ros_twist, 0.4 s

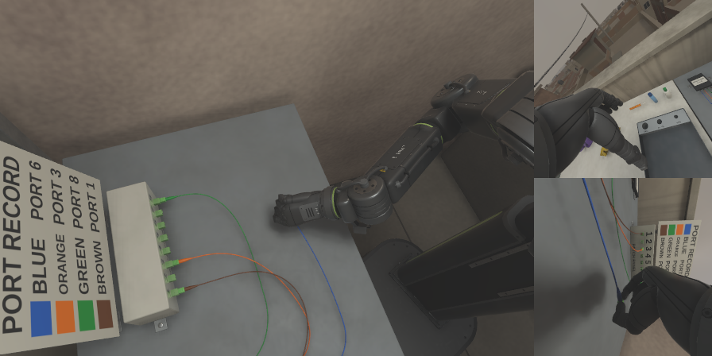R 279 -423 44, -3 -68 -73, 99 -9 5, 0, tips 15 29 90, 16 47 92, 6 37 56, -8 34 50, -18 34 45. L 507 92 475, 0 0 -100, -100 0 0, 81, tips 13 10 103, 18 -89 104, 3 -90 105, -11 -90 102, -24 -88 86. Base. Camera 495 -247 744, -30 -32 -90, -79 62 4

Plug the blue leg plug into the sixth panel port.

right_twist: {linear: {x: 0.088, y: -0.049, z: 0.030}, angular: {x: -0.01, y: -0.01, z: 0.68}}
right_gripper: {position: 0.001}
right_thumb: {thumb_x: 0.000, thumb_y: 0.000, thumb_z: 0.000}
right_index: {index_x: 0.000, index_y: 0.000, index_z: 0.000}
right_middle: {middle_x: 0.000, middle_y: 0.000, middle_z: 0.000}
right_ring: {ring_x: 0.000, ring_y: 0.000, ring_z: 0.000}
right_little: {little_x: 0.000, little_y: 0.000, little_z: 0.000}
left_twist: {linear: {x: 0.000, y: 0.000, z: 0.000}, angular: {x: 0.00, y: 0.00, z: 0.00}}
left_gripper: {position: 0.081}
left_thumb: {thumb_x: 0.000, thumb_y: 0.000, thumb_z: 0.000}
left_index: {index_x: 0.000, index_y: 0.000, index_z: 0.000}
left_middle: {middle_x: 0.000, middle_y: 0.000, middle_z: 0.000}
left_ring: {ring_x: 0.000, ring_y: 0.000, ring_z: 0.000}
left_little: {little_x: 0.000, little_y: 0.000, little_z: 0.000}
cmd_vel: {linear: {x: 0.000, y: 0.000}, angular: {z: 0.000}}
